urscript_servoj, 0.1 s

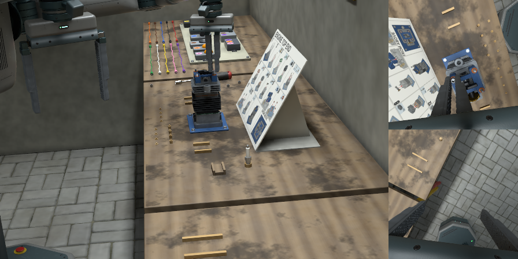R joints 117 35 -107 52 -72 102 -125, 732 -404 348, 0 1 -100, -64 -77 0, 128. L joints 94 45 -82 78 -90 101 139, 694 370 198, 0 0 -100, -96 -28 0, 9. Torso joints 655. Base. Camera 1492 -1371 734, -42 83 -36, 90 43 -6
servoj([2.0352, 0.6179, -1.8596, 0.9063, -1.2635, 1.7880, -2.1740]) # right
rq_move(0) # right
servoj([1.6361, 0.7903, -1.4309, 1.3563, -1.5645, 1.7599, 2.4221]) # left
rq_move(237) # left
set_torso([0.655])
set_base([0.000, 0.000, 0.0000])

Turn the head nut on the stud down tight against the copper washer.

servoj([1.6364, 0.7895, -1.4308, 1.3557, -1.5641, 1.7606, 2.4054]) # left
rq_move(255) # left
set_base([0.000, 0.000, -0.0004])
